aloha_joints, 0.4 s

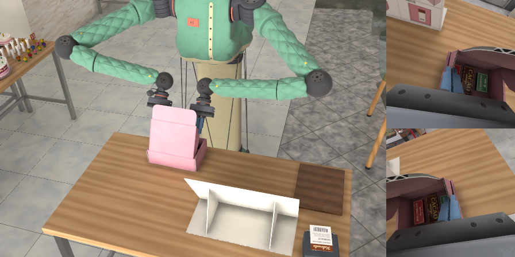R joints 81 42 -115 135 22 -86 111, 592 -112 169, 65 -4 -76, -8 -100 -2, 2. L joints 68 46 -100 135 19 -86 98, 599 107 169, 65 -1 -76, 1 -100 2, 2. Torso joints 797. Base. Camera 2029 634 1346, -74 -29 -61, -32 95 -6
[1.180, 0.796, -1.743, 2.351, 0.333, -1.502, 1.702, 0.02, 1.411, 0.731, -2.001, 2.361, 0.386, -1.499, 1.945, 0.02, 0.797, 0.000, 0.000, 0.000]

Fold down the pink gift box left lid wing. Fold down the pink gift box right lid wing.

[1.032, 0.772, -1.911, 2.325, -0.326, -1.585, 1.849, 0.00, 1.252, 0.659, -2.164, 2.327, -0.217, -1.732, 2.076, 0.00, 0.797, 0.000, 0.000, 0.000]
